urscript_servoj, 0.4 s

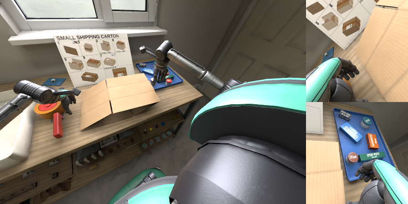R joints 34 64 -19 103 48 -93 74, 500 -418 103, -9 25 -96, 57 -78 -26, 60, tips 15 9 124, 21 85 125, 4 84 125, -12 84 122, -28 87 109. L joints 68 22 -66 79 39 -65 30, 625 41 45, 0 9 -100, -93 37 3, 60, tips 15 -9 124, 21 -84 125, 4 -84 125, -12 -84 122, -28 -87 109. Torso joints 229. Base. Head -39 42. Camera 125 -53 497, 47 -47 -75, -62 -78 9
servoj([0.5864, 1.1207, -0.3369, 1.7949, 0.8458, -1.6212, 1.2833]) # right
rq_move(95) # right
set_thumb([0.015, 0.009, 0.124]) # right
set_index([0.021, 0.085, 0.125]) # right
set_middle([0.004, 0.084, 0.125]) # right
set_ring([-0.012, 0.084, 0.122]) # right
set_little([-0.028, 0.087, 0.109]) # right
servoj([1.1808, 0.3885, -1.1573, 1.3706, 0.6784, -1.1397, 0.5232]) # left
rq_move(96) # left
set_thumb([0.015, -0.009, 0.124]) # left
set_index([0.021, -0.084, 0.125]) # left
set_middle([0.004, -0.084, 0.125]) # left
set_ring([-0.012, -0.084, 0.122]) # left
set_little([-0.028, -0.087, 0.109]) # left
set_torso([0.229])
set_base([0.000, 0.000, 0.0000])
set_head([-0.6809, 0.7387])

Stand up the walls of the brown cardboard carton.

servoj([0.6052, 1.0639, -0.3829, 1.8073, 0.7865, -1.6321, 1.3253]) # right
set_thumb([0.015, 0.008, 0.124]) # right
set_index([0.021, 0.084, 0.125]) # right
set_ring([-0.012, 0.085, 0.122]) # right
servoj([1.1453, 0.3686, -1.1714, 1.3252, 0.6444, -1.0857, 0.5267]) # left
set_index([0.021, -0.085, 0.125]) # left
set_ring([-0.012, -0.085, 0.122]) # left
set_base([0.000, 0.000, 0.0003])
